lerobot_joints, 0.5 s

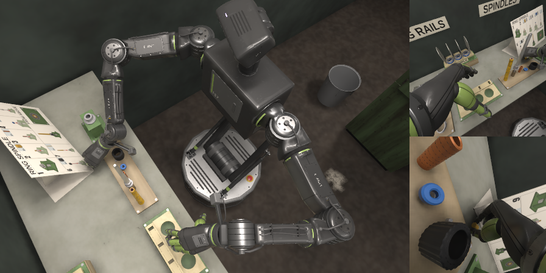R joints 84 35 -115 89 31 -54 54, 599 -215 815, 20 -45 -87, 92 40 0, 4, tips 15 32 125, 16 59 126, 6 44 73, -10 40 65, -21 39 58. L joints 86 77 -68 111 101 -63 32, 457 268 1090, -8 -43 -90, -98 18 0, 96, tips 15 12 123, 21 -106 124, 4 -106 125, -13 -107 122, -28 -104 102. Torso joints 412. Base. Camera 513 366 2005, -28 -30 -91, -80 60 5
{"right_j1.pos": 84.2, "right_j2.pos": 34.6, "right_j3.pos": -115.3, "right_j4.pos": 88.7, "right_j5.pos": 30.6, "right_j6.pos": -53.6, "right_j7.pos": 53.7, "right_grip.pos": 4, "right_thumb_x.pos": 15.0, "right_thumb_y.pos": 31.9, "right_thumb_z.pos": 124.6, "right_index_x.pos": 15.8, "right_index_y.pos": 58.7, "right_index_z.pos": 126.1, "right_middle_x.pos": 6.1, "right_middle_y.pos": 43.7, "right_middle_z.pos": 72.9, "right_ring_x.pos": -9.6, "right_ring_y.pos": 40.3, "right_ring_z.pos": 64.8, "right_little_x.pos": -21.0, "right_little_y.pos": 38.7, "right_little_z.pos": 58.4, "left_j1.pos": 86.2, "left_j2.pos": 77.2, "left_j3.pos": -68.3, "left_j4.pos": 110.9, "left_j5.pos": 100.7, "left_j6.pos": -63.2, "left_j7.pos": 32.2, "left_grip.pos": 100, "left_thumb_x.pos": 15.1, "left_thumb_y.pos": 12.0, "left_thumb_z.pos": 123.1, "left_index_x.pos": 21.1, "left_index_y.pos": -105.7, "left_index_z.pos": 124.2, "left_middle_x.pos": 4.0, "left_middle_y.pos": -106.2, "left_middle_z.pos": 125.3, "left_ring_x.pos": -12.5, "left_ring_y.pos": -106.9, "left_ring_z.pos": 121.5, "left_little_x.pos": -28.1, "left_little_y.pos": -104.4, "left_little_z.pos": 102.2, "t1.pos": 412.1, "forward.pos": 0.0, "left.pos": 0.0, "turn_left.pos": 0.0}

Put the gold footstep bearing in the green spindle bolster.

{"right_j1.pos": 86.5, "right_j2.pos": 35.9, "right_j3.pos": -114.6, "right_j4.pos": 91.1, "right_j5.pos": 32.9, "right_j6.pos": -55.1, "right_j7.pos": 51.8, "right_grip.pos": 0, "right_thumb_x.pos": 15.8, "right_thumb_y.pos": 39.4, "right_thumb_z.pos": 122.3, "right_index_x.pos": 16.7, "right_index_y.pos": 51.5, "right_index_z.pos": 123.8, "right_middle_x.pos": 6.1, "right_middle_y.pos": 43.9, "right_middle_z.pos": 67.1, "right_ring_x.pos": -9.5, "right_ring_y.pos": 40.2, "right_ring_z.pos": 58.8, "right_little_x.pos": -19.9, "right_little_y.pos": 39.7, "right_little_z.pos": 54.3, "left_j1.pos": 86.2, "left_j2.pos": 77.2, "left_j3.pos": -68.3, "left_j4.pos": 110.9, "left_j5.pos": 100.7, "left_j6.pos": -63.2, "left_j7.pos": 32.2, "left_grip.pos": 100, "left_thumb_x.pos": 15.1, "left_thumb_y.pos": 12.0, "left_thumb_z.pos": 123.1, "left_index_x.pos": 21.1, "left_index_y.pos": -105.7, "left_index_z.pos": 124.2, "left_middle_x.pos": 4.0, "left_middle_y.pos": -106.2, "left_middle_z.pos": 125.3, "left_ring_x.pos": -12.5, "left_ring_y.pos": -106.9, "left_ring_z.pos": 121.5, "left_little_x.pos": -28.1, "left_little_y.pos": -104.4, "left_little_z.pos": 102.2, "t1.pos": 412.2, "forward.pos": 0.0, "left.pos": 0.0, "turn_left.pos": 0.0}
